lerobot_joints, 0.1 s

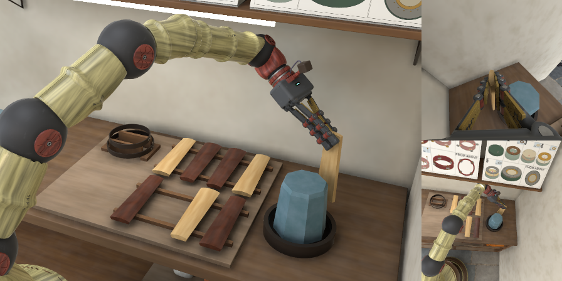R joints 0 37 18 55 -57 76 -70, 791 -225 243, 4 -81 -58, -100 0 -6, 12. Torso joints 93. Base. Camera -134 -713 839, 62 59 -52, 70 -72 1
{"j1.pos": 0.1, "j2.pos": 37.0, "j3.pos": 18.4, "j4.pos": 55.1, "j5.pos": -56.8, "j6.pos": 75.9, "j7.pos": -70.2, "grip.pos": 9, "t1.pos": 93.4, "forward.pos": 0.0, "left.pos": 0.0, "turn_left.pos": 0.0}

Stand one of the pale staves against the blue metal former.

{"j1.pos": 1.6, "j2.pos": 48.6, "j3.pos": 12.6, "j4.pos": 43.3, "j5.pos": -53.8, "j6.pos": 89.1, "j7.pos": -68.2, "grip.pos": 0, "t1.pos": 93.4, "forward.pos": 0.2, "left.pos": 0.0, "turn_left.pos": 0.0}
